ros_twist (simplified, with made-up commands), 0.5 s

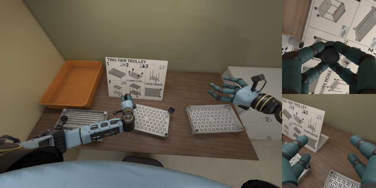R 471 -288 364, 75 52 -41, 57 -82 0, 69, tips 19 -43 131, 19 43 131, -19 43 131, -19 -43 131. L 494 150 126, 88 24 -41, 32 34 88, 11, tips 20 14 129, 19 -14 130, -19 -7 129, -19 7 129. Base. Head 8 56. Camera 122 9 749, 55 8 -83, 14 -99 0

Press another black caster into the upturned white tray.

right_twist: {linear: {x: 0.000, y: -0.001, z: 0.000}, angular: {x: 0.00, y: 0.00, z: 0.00}}
right_gripper: {position: 0.069}
right_thumb: {thumb_x: 0.000, thumb_y: 0.000, thumb_z: 0.000}
right_index: {index_x: 0.000, index_y: 0.000, index_z: 0.000}
right_middle: {middle_x: 0.000, middle_y: 0.000, middle_z: 0.000}
right_ring: {ring_x: 0.000, ring_y: 0.000, ring_z: 0.000}
left_twist: {linear: {x: 0.002, y: -0.002, z: -0.005}, angular: {x: 0.01, y: 0.00, z: 0.01}}
left_gripper: {position: 0.000}
left_thumb: {thumb_x: -0.002, thumb_y: 0.000, thumb_z: -0.002}
left_index: {index_x: 0.000, index_y: 0.000, index_z: -0.002}
left_middle: {middle_x: 0.000, middle_y: 0.000, middle_z: 0.000}
left_ring: {ring_x: 0.000, ring_y: 0.000, ring_z: 0.000}
cmd_vel: {linear: {x: 0.000, y: 0.000}, angular: {z: 0.000}}
head: {pan: 0.00, tilt: 0.00}
